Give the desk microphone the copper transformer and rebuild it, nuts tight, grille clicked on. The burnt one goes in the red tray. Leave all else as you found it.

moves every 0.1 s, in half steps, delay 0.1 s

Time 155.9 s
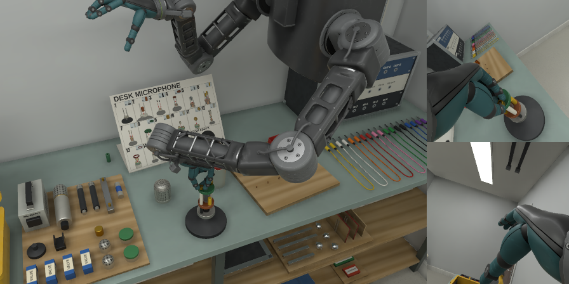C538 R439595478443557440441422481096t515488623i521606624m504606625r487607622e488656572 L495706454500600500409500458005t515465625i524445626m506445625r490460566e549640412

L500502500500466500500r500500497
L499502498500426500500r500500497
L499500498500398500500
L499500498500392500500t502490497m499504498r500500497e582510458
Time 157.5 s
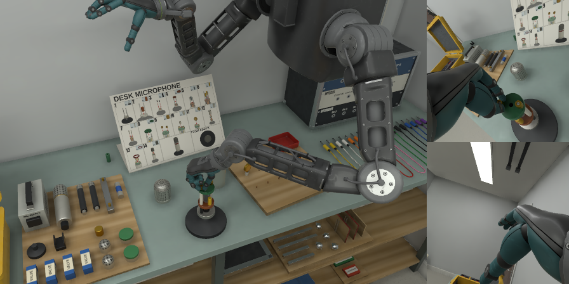C538 R439595478444557440441422481096t515488623i521606624m504606625r487607622e488656572 L496706454501600501598499480002t513463624i524446626m506446625r490458556e602658412

L500500500500388500500
L500500500500388500500
L500500500497388499500
L498502501497390499500e439532614
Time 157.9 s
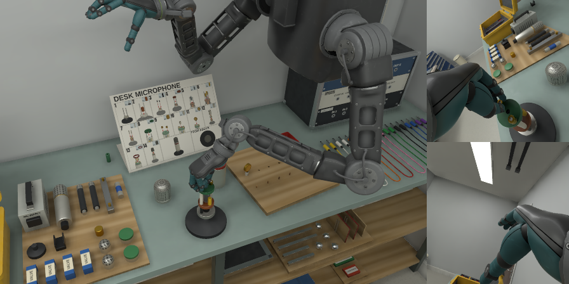C538 R439595478443557440441422481096t515488623i521606624m504606625r487607622e488656572 L496706454500600502584499554001t514463624i525446626m506447624r489457556e603672437

L499502503499390498500
L498500501499392498500e420508597
L499500503499420498500m500502499
L499500503499462498500
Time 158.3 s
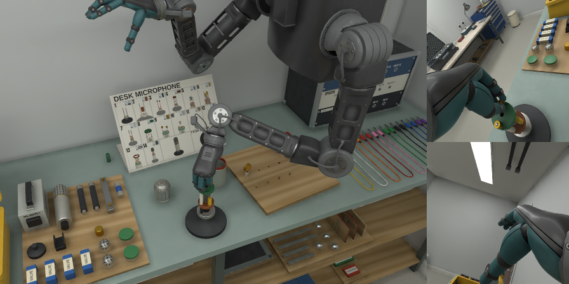C538 R439595478443557440441422481096t515488623i521606624m504606625r487607622e488656572 L496706454499600501523499597002t515463624i525446626m506447624r489457556e590676459

hold
L498500501499500498500t504490497m500501499
Lt504491498i498507498m500501500
hold
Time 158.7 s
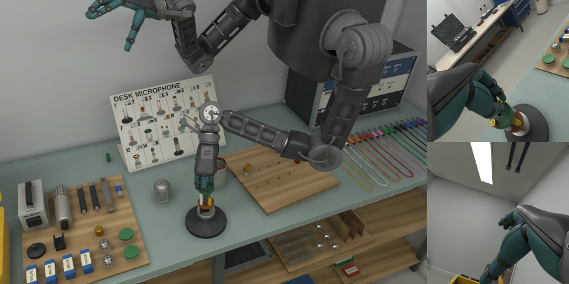C538 R439595478443557440441422481096t515488623i521606624m504606625r487607622e488656572 L496706455500600500506500600002t515463624i525446626m506447624r489457556e586676463

L500500500t504491497
L500498500t504490497i497508497m500502499
L500496500
L500494500t503492498
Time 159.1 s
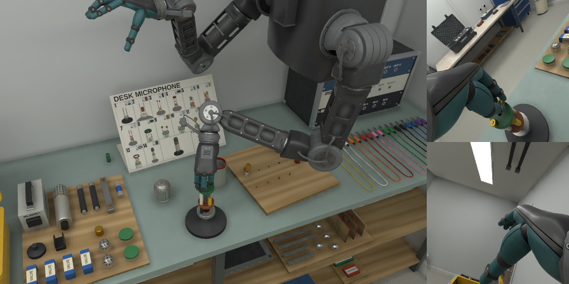C538 R439595478443557440441422481096t515488623i521606624m504606625r487607622e488656572 L496706455500600500507500600002t515463625i525446627m506446625r489457556e586676463

Lt503492497
Lm500501499
Li498508497
hold
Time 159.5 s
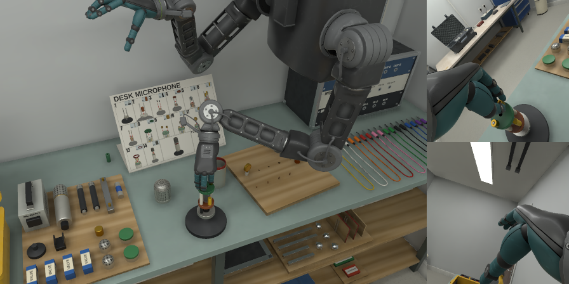C538 R439595478443557440441422481096t515488623i521606624m504606625r487607622e488656572 L496705455500600500507500600002t515463624i524446626m506446624r489457556e585676463

hold
L500488500
L500470500
L499450509500510500500t502491498i498509497
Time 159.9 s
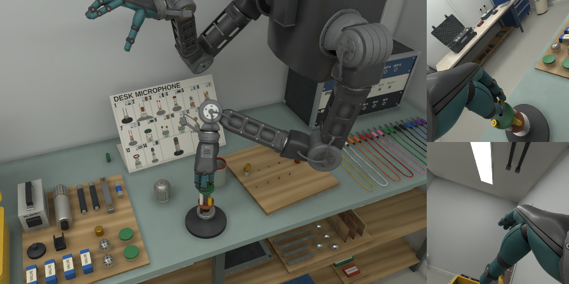C538 R439595478443557440441422481096t515488623i521606624m504606625r487607622e488656572 L496704455500600500507500600002t515463624i524446626m506446624r489457556e585676463

L495442519500526500500
L490454536500536500500
L485476551500540500500
L485502561500540500500e500500489
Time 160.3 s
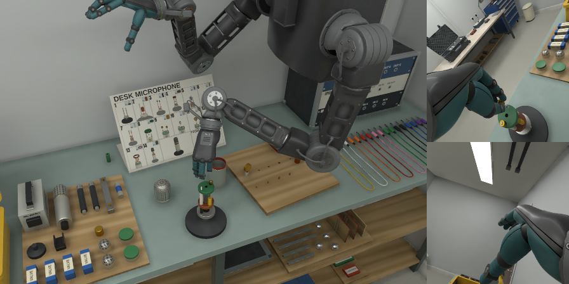C538 R439595478443557440441421481096t515488623i521606624m504606625r487607622e488656572 L494694460500600500524500597002t515463624i525446626m506446625r489457556e584676462

L484520560500542500500
L486536553500542500500t503490497m500503500
L486546548500540500500t503489496i497509496m500503499
L489554543500540500500
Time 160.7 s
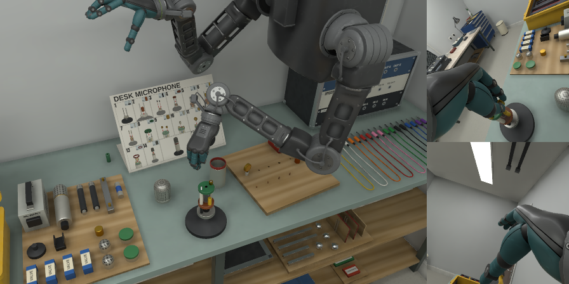C538 R439595478443557440441422481096t515488623i521606624m504606625r487607622e488656572 L492697470500600500548500588002t515463624i525446626m506446625r489457556e585676460

L489558538500542500500t503489496i497510496m500503498
L491560533500542500500
L492562529501540502500
L495564526503540501500
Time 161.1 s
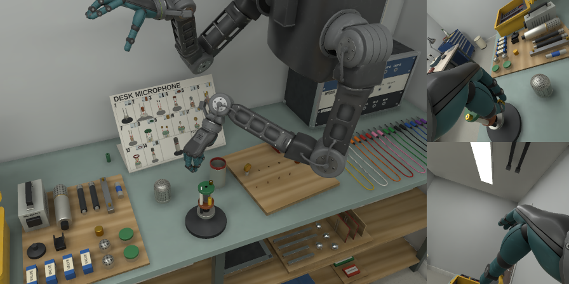C538 R439595478443557440441422481096t515488623i521606624m504606625r487607622e488656572 L489710479501600499574500568001t514462624i525446626m506446625r489457556e589676454

L495566521502540499500e508494460
L496566517500542500500
L494566513501542502500
L496568512501540502500
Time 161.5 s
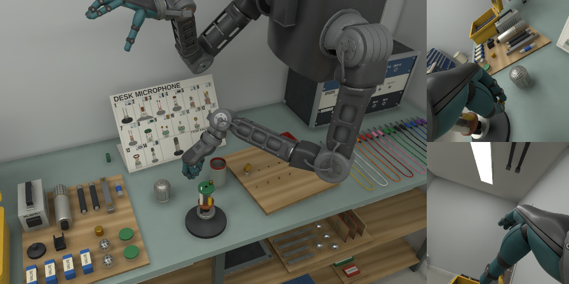C538 R439595478443557440441422481096t515488623i521606624m504606625r487607622e488656572 L488722483501600499588500547001t514462624i525446626m506446625r489457556e590675449

L497568510502540499500
L497568508502540499500
L496568501501538502500
L499560503501528502500
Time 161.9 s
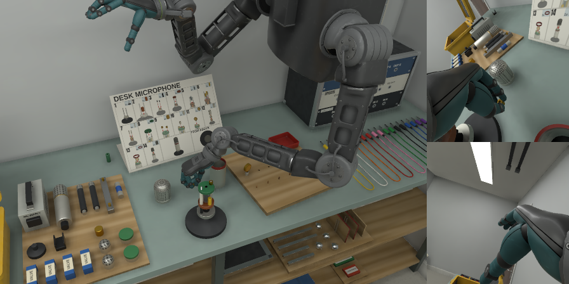C538 R439595478443557440441422481096t515488623i521606624m504606625r487607622e488656572 L488736485501600500598499520001t514462624i525446626m506446625r489457556e589674443

L500546500
L498526501502504499500t504490497i496510496m500502499
Lt504493498i496508497m500501500
L500500500
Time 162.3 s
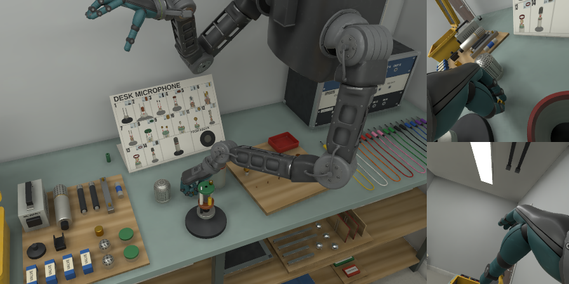C538 R439595478443557440441422481096t515488623i521606624m504606625r487607622e488656572 L488746485500600500600500508001t514462624i525446626m506446625r489457556e587673441

hold
hold
L500502500
L500506500
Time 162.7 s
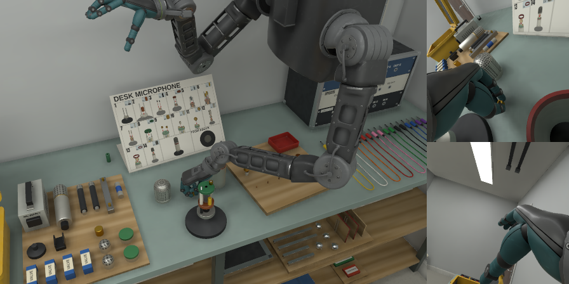C538 R439595478443557440441422481096t515488623i521606624m504606625r487607622e488656572 L488746485500600500600499508003t515463624i524446626m506446625r489457556e587673441

L500508500
L500510500t503491497
L500510500m500502499
L500510500e495500498
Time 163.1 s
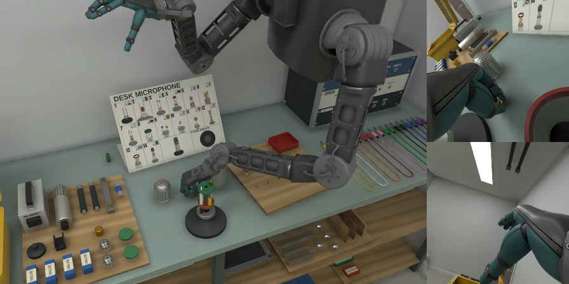C538 R439595478443557440441422481096t515488623i521606624m504606625r487607622e488656572 L488747485501600500600499508003t515463624i524446626m506446625r489457556e587673441

L500508500t502490497
L499508498i498510496
hold
L500500500t503489497
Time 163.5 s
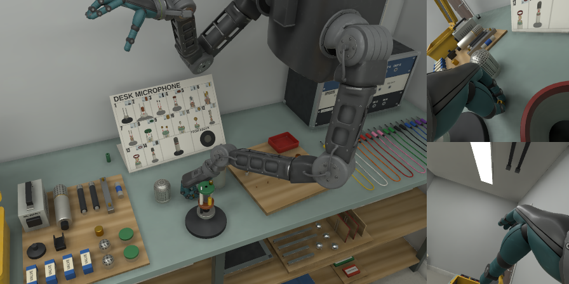C538 R439595478443557440441422481096t515488623i521606624m504606625r487607622e488656572 L488749485500600500600500508002t515463624i524446626m506446625r489457556e587673441

hold
hold
Lm500502499
hold
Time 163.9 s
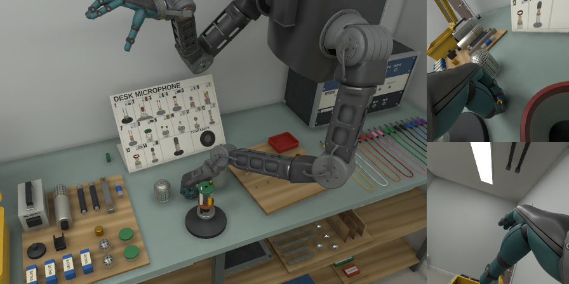C538 R439595478443557440441422481096t515488623i521606624m504606625r487607622e488656572 L488749485500600500600500508002t515463624i524446626m506446625r489457556e587673441

hold
Lt502491497i498507497
Lt501497499i499503499m500501500
Lt500501500i500499500m500499500
Lt500503500i500497500m500497500
Lt500505500i500495500m500495500
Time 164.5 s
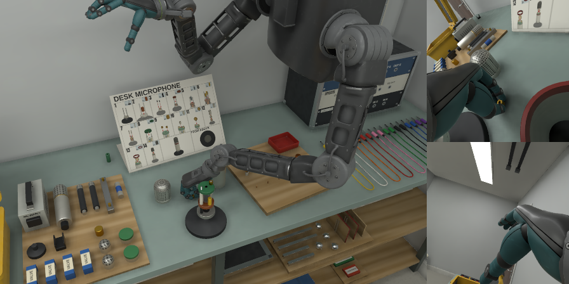C538 R439595478443557440441422481096t515488623i521606624m504606625r487607622e488656572 L488749485500600500600499508004t514464624i524445626m506446625r489457556e587673441

Lt501507500i500490499m500491500r500502504
Lt501504500i499492499r501503506
Li499496500r501502508
L500498500t500499500
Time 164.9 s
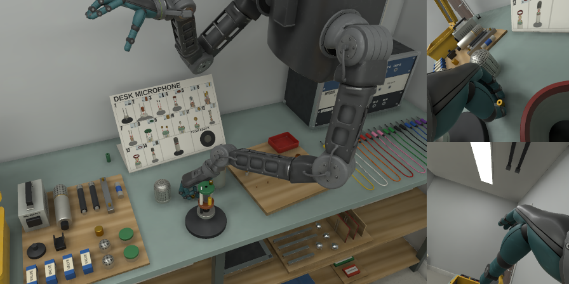C538 R439595478443557440441422481096t515488623i521606624m504606625r487607622e488656572 L488749485501600500600499508018t515471624i524437625m506438625r490459559e587673441

L500484500i500501500r500500504
L500468500498502501500
L502452499498512501500
L502442499500524500500r500500501
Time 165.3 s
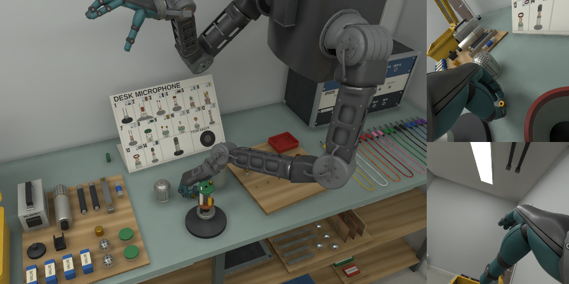C538 R439595478443557440441422481096t515488623i521606624m504606625r487607622e488656572 L488745485500600500600500507018t515470624i523437625m506436625r490460565e587673439

L501438497500534500500
L503438497500538500500
L505440496500538500500
L506442493500538500500
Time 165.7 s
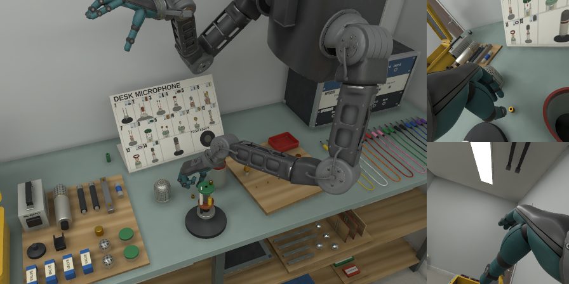C538 R439595478443557440441421481096t515488623i521606624m504606625r487607622e488656572 L488734485500600499599500487018t515470624i523437625m506436625r490460566e586669430

L508442493499540498500
L509442490501540497500e476456437
L510442488502538499500e478452438
L509444484500538500500
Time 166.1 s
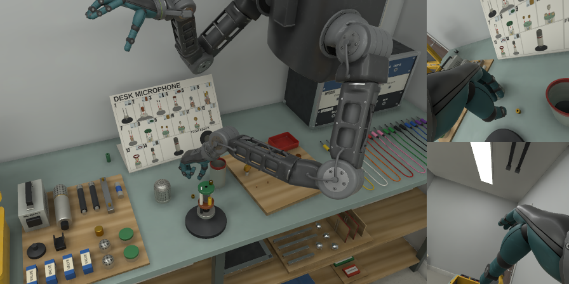C538 R439595478443557440441421481096t515488623i521606624m504606625r487607622e488656572 L489722483500600499592500460018t515470624i523437625m506436625r490460566e583662418

L512444482500538500500
L512446480499540498500
L515448477501540497500
L516450475502538499500
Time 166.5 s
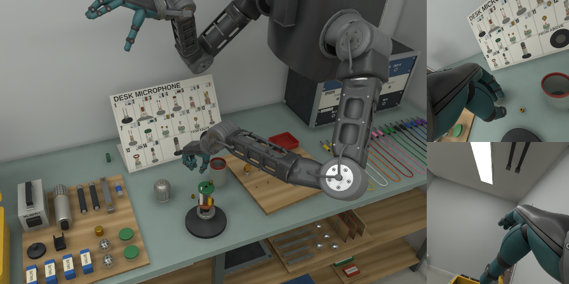C538 R439595478443557440441421481096t515488623i521606624m504606625r487607622e488656572 L492711480499600499578500437018t515470624i523437625m506436625r490460566e579652407

L521452471500538500500
L522456468499538498500
L522460464499540498500
L525466460500540500500
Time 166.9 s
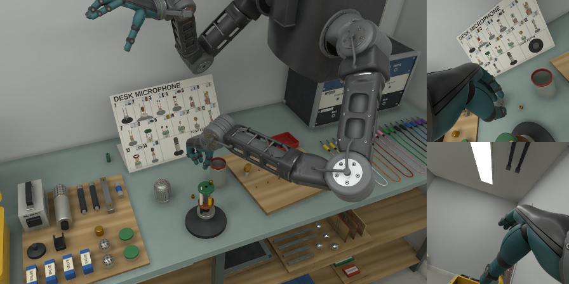C538 R439595478443557440441422481096t515488623i521606624m504606625r487607622e488656572 L495701474499600499558500419018t515470624i523437625m506436625r490460566e579643399

L528476455500538500500
L529486452501538497500
L525506458501532497500
L518524469500526500500
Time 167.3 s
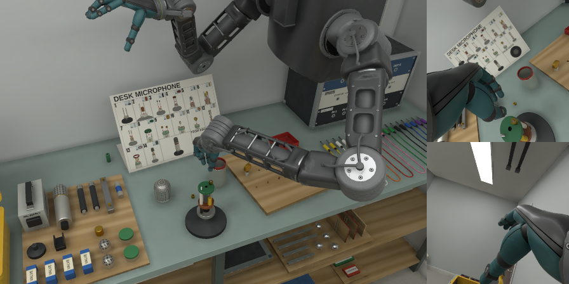C538 R439595478443557440441422481096t515488623i521606624m504606625r487607622e488656572 L501695465499600499534500406018t515470624i523437625m506436625r490460566e581636394

L511534485500514500500
L504528494
L501516497
L500506500
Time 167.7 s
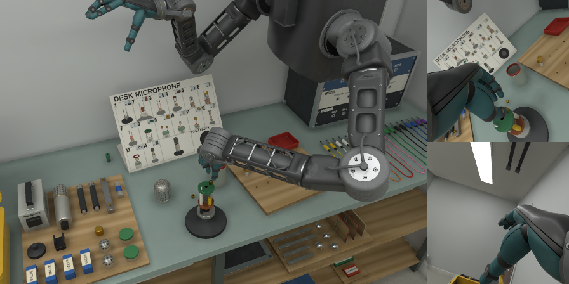C538 R439595478443557440441422481096t515488623i521606624m504606625r487607622e488656572 L503700461499600500523500403018t515470624i523437625m506436625r490460566e583636394

hold
hold
hold
L496510495499502498500
L490522491
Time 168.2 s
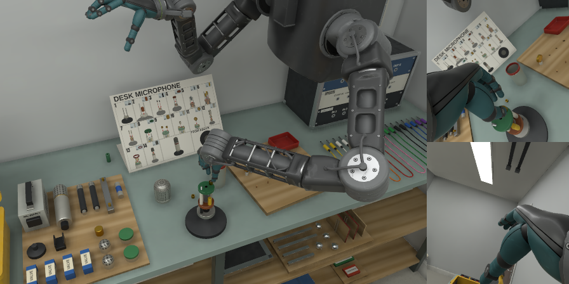C538 R439595478443557440441422481096t515488623i521606624m504606625r487607622e488656572 L503701461499600500523500403018t515470624i523437625m506436625r490460566e583636394

L491528493
L497526497
L500516500
hold
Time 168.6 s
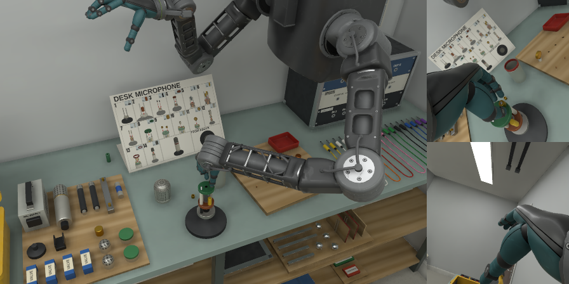C538 R439595478443557440441422481096t515488623i521606624m504606625r487607622e488656572 L502707460500600500522499403018t515470624i523437625m506436625r490460566e581638396

hold
hold
Lt500495500i500505500m500504500
hold
Lt500495500i500505500m500504500
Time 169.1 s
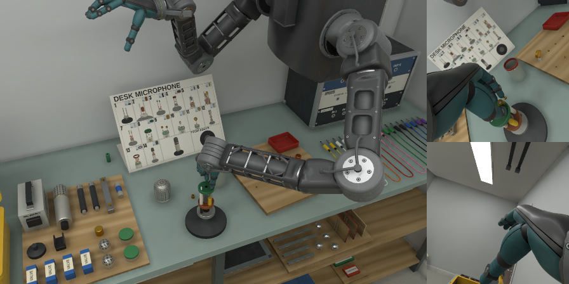C538 R439595478443557440441422481096t515488623i521606624m504606625r487607622e488656572 L502707460500600499522499403014t515468625i524439625m506438625r490460566e581638396

Lt500495500i500505500m500504500
Lt500495500i500505500m500504500
L500502500t500500499i500502500m500504501
Lt500501499i500500499m500504500
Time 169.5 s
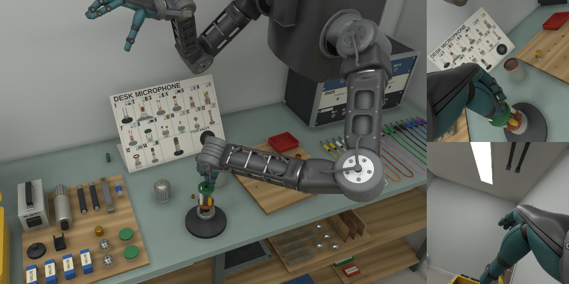C538 R439595478443557440441422481096t515488623i521606624m504606625r487607622e488656572 L502707460500600499522499403006t515464625i524443626m506443625r490460566e581638396

Lm500505500
Lt500498500i500502500m500501500
Lt500493498i499505499m500502498r500500499
Lt501491498i499506499m500502498r500500497
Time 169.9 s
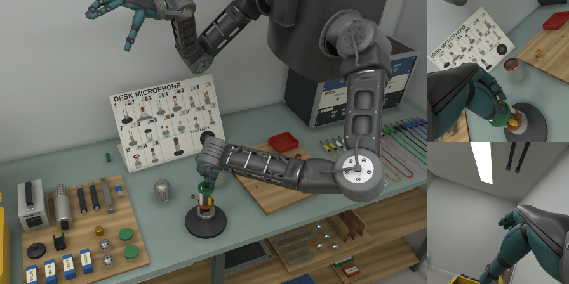C538 R439595478443557440441422481096t515488623i521606624m504606625r487607622e488656572 L502707460500600499522499403006t515465624i524443626m506446626r490460566e581638396

Lm500503498
L500500500500494500500r500500497
L500500500500458500500r500500497
L500500500500422500500e564510499
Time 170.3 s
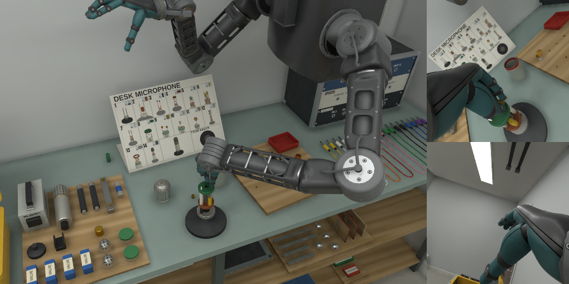C538 R438595478443557440441422481096t515488623i521606624m504606625r487607622e488656572 L502707460500600499526499403004t515464624i524444626m506446625r490460563e582638396

L503498501501404502500r500500497e584538519
L500500500501404502500t502492498i498506498m500503499r500499497e584552534
L500500500501404502500t502491497
L500500500500402500500t503489496i498507497m500504498r500499498
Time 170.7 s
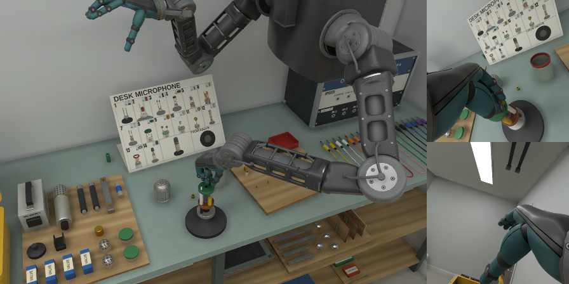C538 R439595478444557440441422481096t515488623i521606624m504606625r487607622e488656572 L503707459501600500579499439003t514463624i524445626m506446625r490459559e596644398

L500500500500398500500r500499498
L498500501498392501500t503490497
L498498501499386503500m500503499r500499499
L498498501499382503500
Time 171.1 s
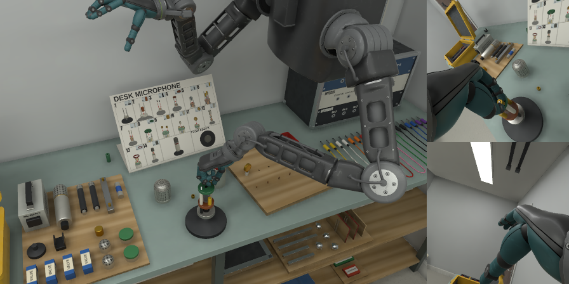C538 R439595478444557440441422481096t515488623i521606624m504606625r487607622e488656572 L503707460501600500600499506002t514463624i524445625m506447624r490458557e605656411

L500498500500382500500
L498500501499382498500
L498500501499382498500
L499500503497384499500t504488496r500499499e433534633
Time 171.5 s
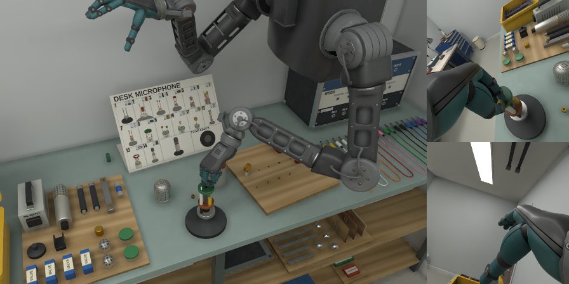C538 R439595478443557440441422481096t515488623i521606624m504606625r487607622e488656572 L503707460500600501564499577003t514464624i524445625m506447625r490458556e603672438

L497500503497392499500
L497498503499428498500
L499498503499470498500
hold
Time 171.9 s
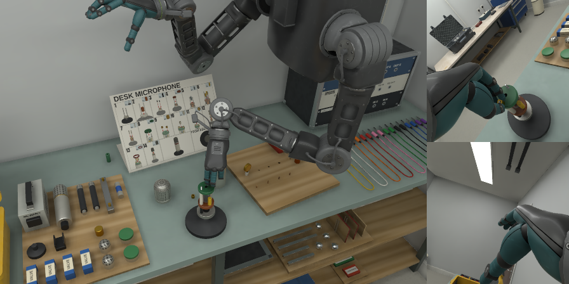C538 R439595478443557440441422481096t515488623i521606624m504606625r487607622e488656572 L503707461500600500507500600002t515463624i524445625m506447625r490457555e592677462

hold
L497500499500504500500t502491497i499505498m500502499
L497498499500506500500t501497499i500502499m500501499
L497498499500510500500t500501500i500499500m500499500
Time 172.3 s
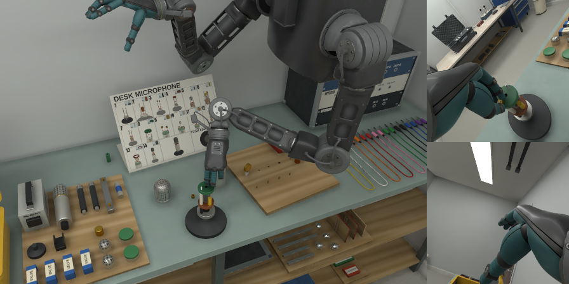C538 R439595478443557440441422481096t515488623i521606624m504606625r487607622e488656572 L503707461500600500509500600003t515464624i524445625m506447625r490457555e592677461

L497496499500518500500t500503500i500496500m500497500
L499496498500552500500t500505500i500495500m500495500
L499498498500588500500t501505500i500493500m500491500r500502504e552486401
L503500497500610500500t501503500i499495500m500491500r500503506
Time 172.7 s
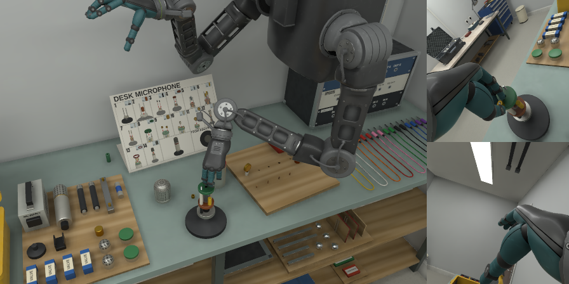C538 R438595478443557440441422481096t515488623i521606624m504606625r487607622e488656572 L503707460500600500542500591013t515469624i524440625m506441625r490457556e597676451

L501500497500616500500m500495501r500503507
L500500500500616500500t500499500m500499501r500501506e544442363
L500500500500616500500r500500505
L499498498502616499500m500501500
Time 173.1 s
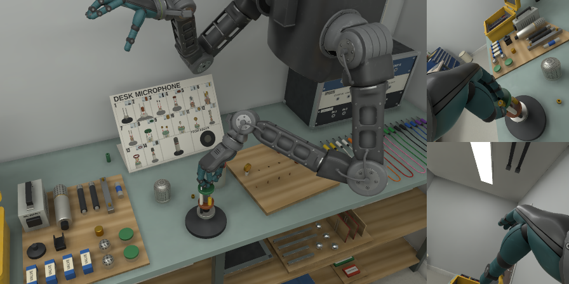C538 R439595478443557440441422481096t515488623i521606624m504606625r487607622e488656572 L503707460500600499590500543018t515469624i523437625m506436626r490460564e605669431

L500500500502616499500
L499500498502610499500
L499500498502604499500
L497500499502600499500
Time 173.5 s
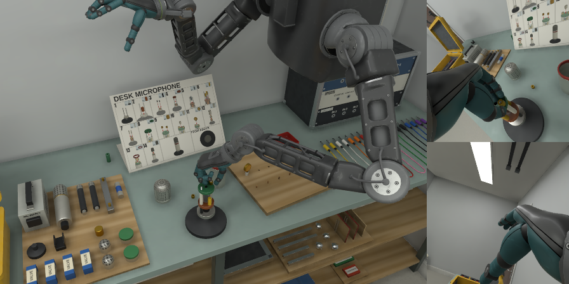C538 R439595478443557440441421481096t515488623i521606624m504606625r487607622e488656572 L503706459500600499594499466017t515469624i523437625m506437626r490460566e604653407

L497500499502598499500
L497500499504598499500
L498500501504602499500
L496498501502606499500
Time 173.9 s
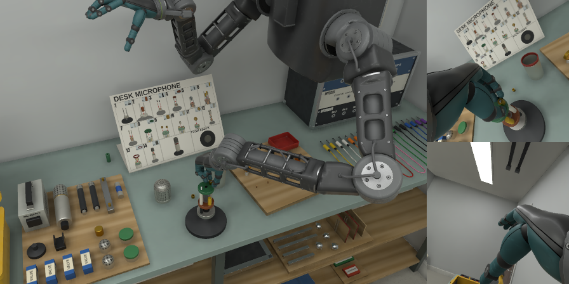C538 R439595478443557440441421481096t515488623i521606624m504606625r487607622e488656572 L502707459500600499552499415017t515469624i523437625m506437625r490460566e593643398

L497498503501610497500
L499500503501614497500
L499500503501616497500
L499500503499616498500
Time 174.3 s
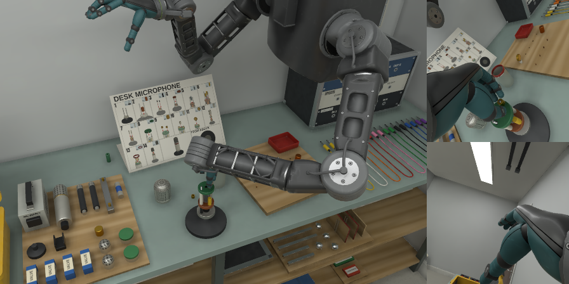C538 R438595478443557440441421481096t515488623i521606624m504606625r487607622e488656572 L502707459500600500478500402017t515469624i523437625m506437625r490460566e576643400

L499498503499616498500
L499498503499610498500
L501500502499582498500
L501504502499552498500
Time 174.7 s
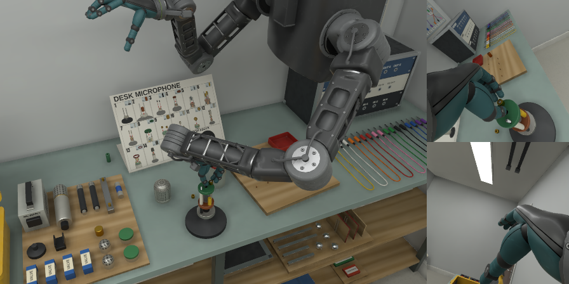C538 R438595478443557440441421481096t515488623i521606624m504606625r487607622e488656572 L502706460500600500414500449017t515469624i523437625m506437625r490460566e555642410

L502504499499524498500
hold
hold
Lt500499500m500502500
Lt500495500i500504500m500505500
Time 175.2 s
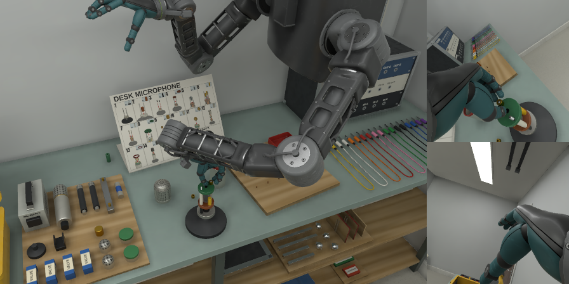C538 R439595478443557440441422481096t515488623i521606624m504606625r487607622e488656572 L502707460500600500409500459017t515469624i523437625m506437625r490460566e553642411

Lm500505500
Lt500496500i500504500m500506500
Lt500496500i500504500m500506500
Lt500496500i500504500m500501499
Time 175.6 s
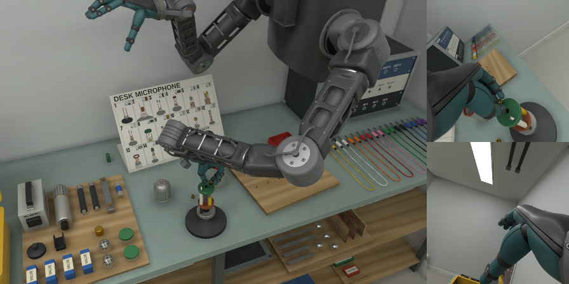C538 R439595478443557440441422481096t515488623i521606624m504606625r487607622e488656572 L502707460500600500409500458008t515464624i523441625m506442626r490460566e553642411

Lt500501500i500505500m500500499
Lt500498500i500501500m500503499
Lt500494498i500502499m500506499r500500499
Lt501490497i499503498m500507498r500500497
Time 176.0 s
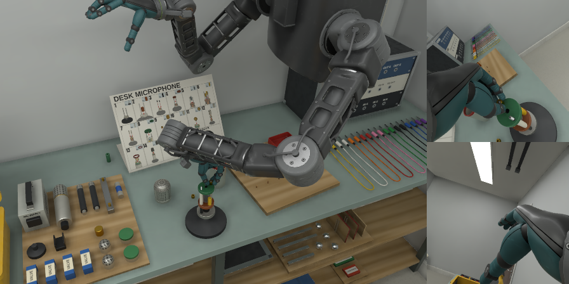C538 R439595478443557440441422481096t515488623i521606624m504606625r487607622e488656572 L502707460500600500409500458006t515464625i524443626m506443626r490460566e553642411

hold
L500500500500474500500t500491497i499504499r500500497
L500500500500434500500m499506497r500500497
L499500498501402502500
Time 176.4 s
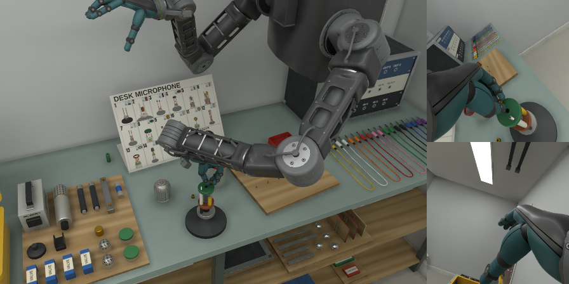C538 R438595478443557440441422481096t515488623i521606624m504606625r487607622e488656572 L502707460500600500415500448004t515462624i524443625m507444626r490460562e556643409

L499498498501392502500r500500497e585506459
L500498500501390502500t501491497
L500498500500390500500t501490497i499505498m500506498r500499497
L500500500500392500500t501491497
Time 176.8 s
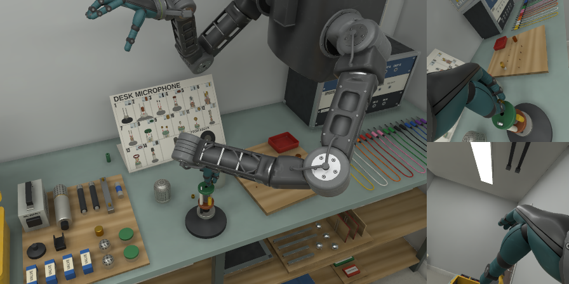C538 R439595478443557440441422481096t515488623i521606624m504606625r487607622e488656572 L502707460500600499473499404003t515462624i524443626m506445626r490459559e574644402

L500500500501392502500m500505498r500499498
L500500500501394502500t501490497r500499498
L501498502503396501500t501488496m499506497e582504496
L501498502503400501500i498506498r500499499e575520512
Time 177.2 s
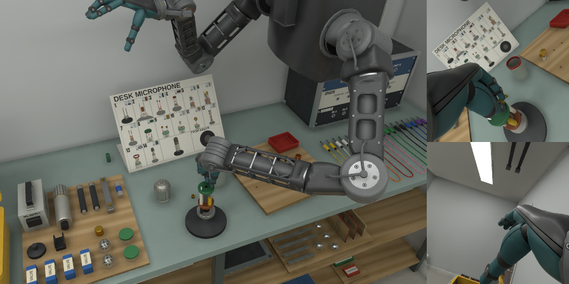C538 R439595478444557440441422481096t515488623i521606624m504606625r487607622e488656572 L502707459500600499546499411003t515462624i524444625m506445626r490458556e592644398

L500500500501402502500
L498500501501402502500
L498498501501398502500e551562566
L498498501500392500500
